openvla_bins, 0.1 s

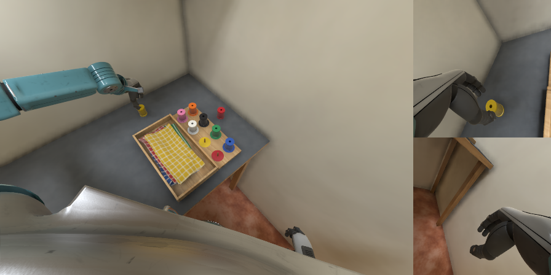R 296 380 591, 3 45 89, 28 -86 42, 34, tips 15 22 125, 21 71 125, 4 71 126. L -283 -153 686, 0 53 85, 10 84 -53, 49, tips 15 -15 125, 21 -79 125, 4 -79 125. Base. Camera 1366, 0 -53 -85

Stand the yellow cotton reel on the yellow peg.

128 128 128 128 128 128 91 128 128 128 128 128 128 128 128 128 127 128 129 128 128 128 130 128 128 128 128 128 128 128 128 128 128 128 128
